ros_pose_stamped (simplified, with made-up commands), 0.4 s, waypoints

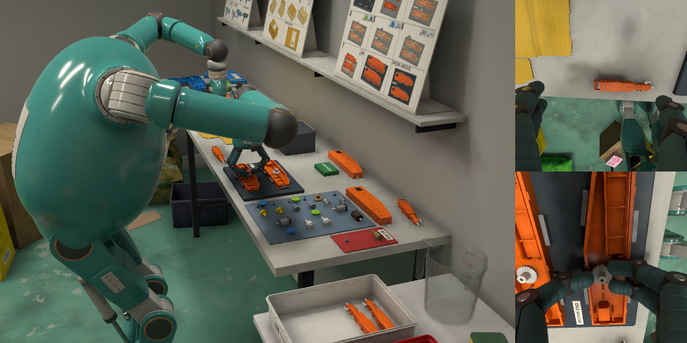R 386 2 20, 0 2 -100, -100 -1 0, 14, tips 0 -16 130, 12 14 131, -12 15 131. L 368 273 106, -1 0 -100, 0 -100 0, 126, tips 0 75 145, 12 -74 147, -12 -74 147. Base. Camera -22 -1415 661, 27 88 -39, 95 -30 -2
right_pose: {position: {x: 0.3864, y: 0.0018, z: 0.0198}, orientation: {x: -0.711, y: 0.704, z: 0.007, w: 0.008}}
right_gripper: {position: 0.0140}
right_thumb: {thumb_x: 0.0000, thumb_y: -0.0163, thumb_z: 0.1299}
right_index: {index_x: 0.0115, index_y: 0.0144, index_z: 0.1313}
right_middle: {middle_x: -0.0115, middle_y: 0.0151, middle_z: 0.1313}
left_pose: {position: {x: 0.3680, y: 0.2726, z: 0.1058}, orientation: {x: -1.000, y: -0.001, z: 0.004, w: 0.002}}
left_gripper: {position: 0.1261}
left_thumb: {thumb_x: 0.0000, thumb_y: 0.0751, thumb_z: 0.1454}
left_index: {index_x: 0.0115, index_y: -0.0741, index_z: 0.1465}
left_middle: {middle_x: -0.0115, middle_y: -0.0741, middle_z: 0.1465}
base: {forward: 0.0000, left: 0.0000, turn_left: 0.000}

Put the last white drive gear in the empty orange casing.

right_pose: {position: {x: 0.3865, y: 0.0019, z: 0.0192}, orientation: {x: -0.711, y: 0.703, z: 0.006, w: 0.007}}
right_gripper: {position: 0.0200}
right_thumb: {thumb_x: 0.0000, thumb_y: -0.0189, thumb_z: 0.1299}
right_index: {index_x: 0.0115, index_y: 0.0180, index_z: 0.1313}
right_middle: {middle_x: -0.0115, middle_y: 0.0176, middle_z: 0.1313}
left_pose: {position: {x: 0.3674, y: 0.2720, z: 0.1064}, orientation: {x: -1.000, y: 0.000, z: 0.000, w: 0.000}}
base: {forward: 0.0000, left: -0.0004, turn_left: 0.000}
